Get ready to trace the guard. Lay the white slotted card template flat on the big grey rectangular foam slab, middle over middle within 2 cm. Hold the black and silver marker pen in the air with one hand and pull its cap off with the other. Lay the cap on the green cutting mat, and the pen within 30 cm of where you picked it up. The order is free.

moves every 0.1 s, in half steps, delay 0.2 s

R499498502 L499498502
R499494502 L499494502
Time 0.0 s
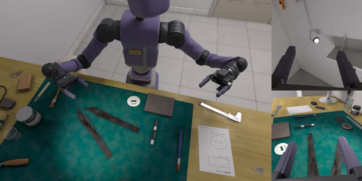C559 R435644336584512447449484416068e418670402 L566637330422507438557470424068e585667401

R500482504e491476509 L500482504e502482501
R500466504e486454516 L500466504e503464504
R500456504e487446514 L500454504e504454502
R501448503e486444507 L499448502e507450499
R499452502e491448505 L499452502e505454498
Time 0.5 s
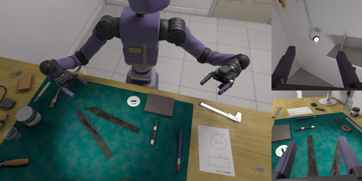C559 R435637337584512447449484416068e415661405 L566630331422507438557470424068e586660402

R499456502498500499500e493452506 L501456503e503458499
R501460503e495454506 L501460503e502458501
R501462503e496454505 L499462502e500460500
R499462502e496454503 L499462502e500460500
R499462502e496452503 L499460502e502458501
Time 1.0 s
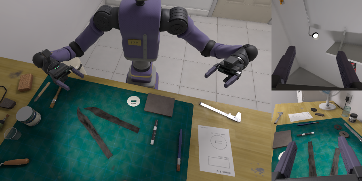C559 R435625336584511447449483416068e413648407 L566618330422507438557470424068e587648402

R499462502e496452505 L499462502e502458501
R499468502e497454505 L499468502e499462502
R499482502e497464505 L499482502e496472503
R501494503502500501500
hold
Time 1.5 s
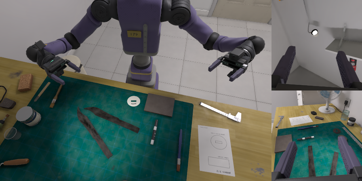C559 R435616336584511447449483416068e412636409 L565610330422507438557470424068e586638403

hold
hold
hold
R508504502496496503468 L494504504496504494464
R518512500494492508500 L488514503493508488500
R528520498493486514500 L485520499492510485500
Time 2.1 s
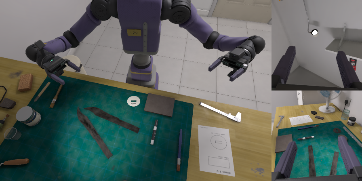C559 R435617336584512447449483416068e412635409 L565610330421507439557469424068e586638403

R536524495491482520500 L482524500489514481500
R541530493489480524500 L478528500487516476500
R545532495489478524500 L476532500486516473500
R545534495489478524500 L476534500486518473500
R545534495488478525500 L476534500486518473500
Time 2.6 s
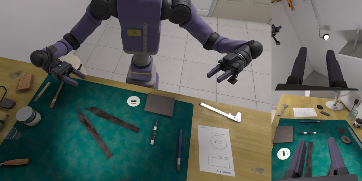C559 R444623334588521457464470411036e414636405 L561616330417515446542454422032e586638401

R545534495488478525500 L475534501486518473500
R545534493489478524500 L475534501486518473500
R544534492489478524500 L474534499486518473500
R543534494487476523500 L476534500486518473500
R543534494486476524500 L476534500486518473500
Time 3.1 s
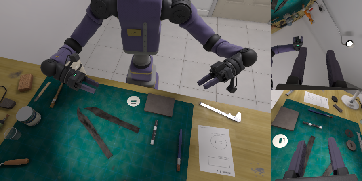C559 R458634331588540475496454411036e418636395 L553627329415532459512435425032e586637397

R541534493488478525500 L476534500486518473500
R542534491489478524500 L476534500486518473500
R542532491489478524500 L476534500484518473500
R541532493486478524500 L477534498484518473500
R541534493486478524500 L478534499486518473500
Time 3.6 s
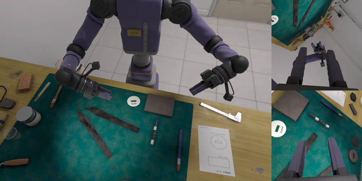C559 R470644328581558489527447420036e424635385 L546637327419549468481426435032e585636394

R542534491489478524500 L478534500487518472500
R540532490489478524500 L476534500486518473500
R539532492486478524500 L477534498486518473500
R539532492486478524500 L477534498486518473500
R537530491490480522500 L478532499486518473500
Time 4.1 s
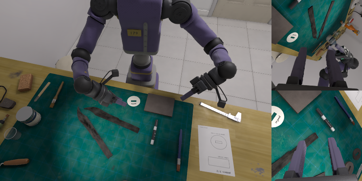C559 R482654325567574497555448435036e433634377 L540648326428565474452427451032e584636390

R532526493491482520500 L478532499484518473500
R524520496491486515500 L477532498484518473500
R517514497493490510500 L477532498486518473500
R507506499 L477532498486518473500
R501500503499500502500 L478534496486518473500
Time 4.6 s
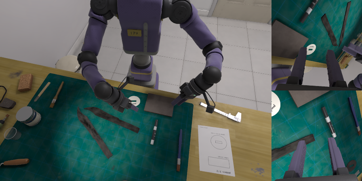C559 R491662323552585500574455451036e441632371 L534657324443578475427438472032e581637386

L478532496486518473500
L479532497486518473500
L478532496484518473500
L478532496484518473500
L478530496486518473500
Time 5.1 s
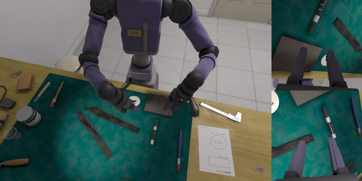C559 R492662322551586500576456452036e441632371 L528667323460588473410457493032e576639381

L479530497486518473500
L478532496486516473500
L478530496485516475500
L480526495486516478500
L484524497488514479500
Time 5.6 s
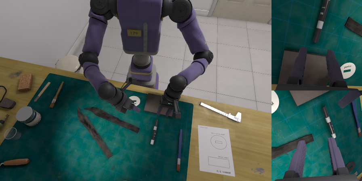C559 R492662322551586500576455452036e441632371 L522677321478591466403482514032e570642378

L486518498491512482500
L489514499493510486500
hold
hold
L499498502
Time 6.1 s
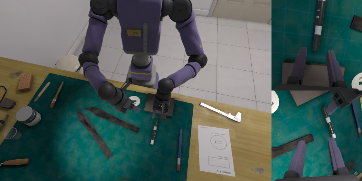C559 R492662322551586500575455452036e441632371 L518683319489591460404500526032e565643376

hold
L499498502498500499500
hold
R500498504
R499498506
hold
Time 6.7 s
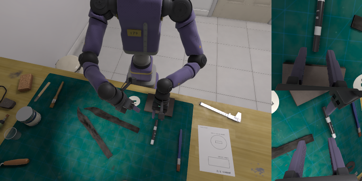C559 R492662322551586500575455452036e441632371 L518682319489590459404501526032e565643376

hold
hold
L500512500
L498528495
L497542492
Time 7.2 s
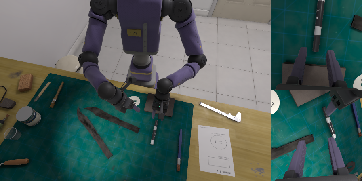C559 R492662323551586500575455452036e441632371 L518684319489590459404501526032e565644376

L497548492
L499540497
L500528500
L499514502
hold
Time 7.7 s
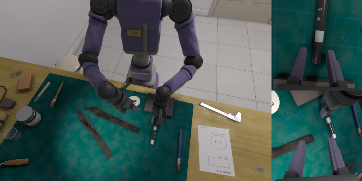C559 R492662323551586500575455452036e441632371 L518695317489591459404501526032e562646377

hold
L499498502500500500468
hold
hold
hold
hold
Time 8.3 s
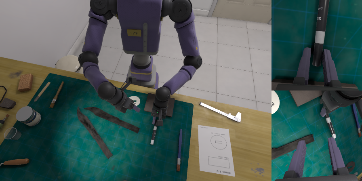C559 R492662323551586500575455452036e441632371 L518696317489591459404501526013e561646377

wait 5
L500496504
hold
hold
hold
R504502502 L498488504
R508508502 L498476504
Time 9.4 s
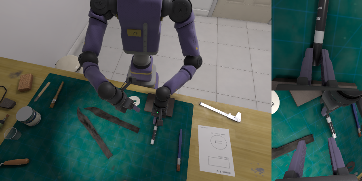C559 R492662323551586500575455452036e441632371 L518695317489591459404501526013e562646377

R515516501 L498460510499506502500
R521522499 L493450519497512505500
R519518498 L489452532494518508500
R512510499 L486462544493524510500
R505504503 L484472548492528512500
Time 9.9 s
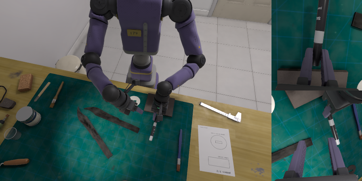C559 R496667322551586500575456452036e444633371 L516685321483589458406498534013e567644379

L484478548492530512500
L482480547493528510500
L484484543493524510500
L488488530494518508500
L493492519496512505500
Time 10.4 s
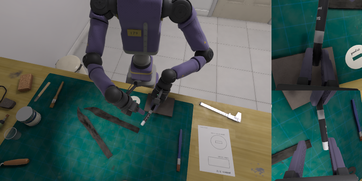C559 R497668322551586500576455452036e445633371 L512679333463583459418492557013e576642385

L497496512
hold
hold
hold
R503506504497500501500
R509514504496500503500
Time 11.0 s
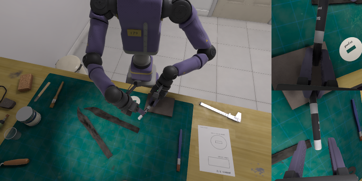C559 R497668321551586500576455452036e445633371 L512678336459582459422492562013e577641387

R514522504494500504500
R516528503494498504500
R515524505494498504500
R511516505496500505500
R505508504
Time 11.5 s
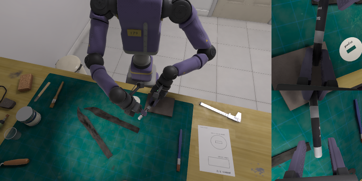C559 R501673322548588496577456455036e448635371 L512678336459582459422492561013e577641386

Re508504502
hold
R498498504498500499464
hold
hold
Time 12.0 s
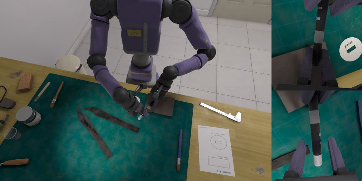C559 R502675322547588495578456455036e449637372 L512678336459582459422492561013e577641386

hold
hold
hold
hold
hold
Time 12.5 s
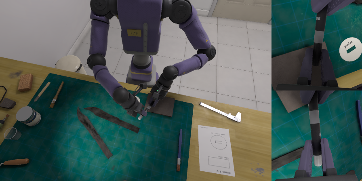C559 R502675322547588494577456455014e449637372 L512678336459582459422492561013e577641386

hold
L505500509
L509504518
L517506526
L519506529
L519508529
L518506526
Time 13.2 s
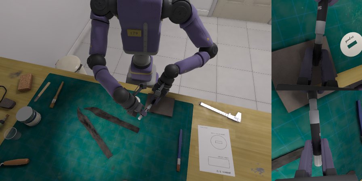C559 R502675322547588495578456455013e449637372 L515679340459582459422492561013e581639390

L514506522
L510504520
L507502514
hold
hold
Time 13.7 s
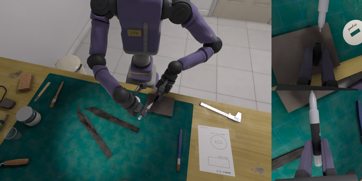C559 R502675322547588495578456455013e449637372 L519681345459582459422492561013e585637395

hold
R494502504504504500500
R488504507508510502500
R480510510513516502500
R473514514515522501500
R469516514517526501500
